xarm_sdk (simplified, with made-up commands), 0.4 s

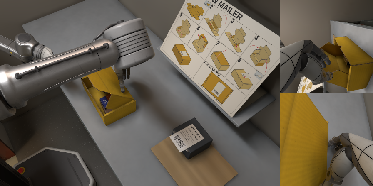R 567 -37 897, -25 -37 -89, 49 75 -45, 104, tips 8 -17 129, 25 119 131, 7 120 131, -11 120 128. L 428 119 950, 83 -29 -48, 24 96 -16, 21, tips 16 -32 134, 25 -69 135, 6 -70 135, -11 -70 132. Base. Camera 258 -652 1772, 32 49 -81, 82 -57 -2
right.set_servo_cartesian([566.5, -37.1, 897.4, -153.2, -0.4, 146.9])
right.set_gripper_position(850)
right.move_thumb(8.0, -16.9, 128.8)
right.move_index(25.0, 119.1, 130.9)
right.move_middle(6.7, 119.7, 131.4)
right.move_ring(-11.3, 120.2, 127.8)
left.set_servo_cartesian([428.1, 118.9, 949.6, -161.1, 59.4, -177.7])
left.set_gripper_position(174)
left.move_thumb(15.5, -32.0, 134.2)
left.move_index(24.9, -69.3, 135.4)
left.move_middle(6.5, -69.5, 135.2)
left.move_ring(-11.3, -70.5, 131.6)
base.move(0.0, 0.0, 0.0)

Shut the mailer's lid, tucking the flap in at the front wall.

right.set_servo_cartesian([566.6, -36.9, 897.0, -153.3, -0.4, 146.8])
right.move_thumb(7.7, -17.0, 129.0)
right.move_index(25.0, 119.2, 130.9)
left.set_servo_cartesian([423.6, 168.3, 962.3, -139.6, 48.4, -169.1])
left.move_thumb(15.8, -32.1, 134.3)
left.move_index(24.8, -69.5, 135.5)
left.move_middle(6.5, -69.6, 135.1)
left.move_ring(-11.3, -69.9, 131.9)
base.move(-0.1, 0.0, 0.0)
